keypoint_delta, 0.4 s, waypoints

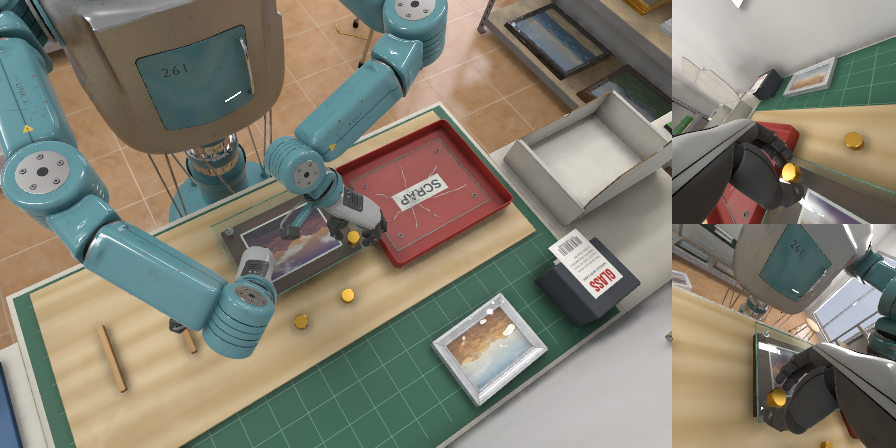R -87 702 228, 0 100 0, 10 0 99, 34, tips 15 22 124, 24 72 125, 7 71 125. L 75 702 326, 0 100 0, -100 0 4, 34, tips 15 -22 124, 24 -71 126, 6 -71 125. Base. Camera 768, 6 89 45, 100 -6 0

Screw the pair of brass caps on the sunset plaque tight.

R501500500498500505498500493t500505500i500496500m500495500 L501501499506500500492500500t500494500i500506500m500505500 B500500500
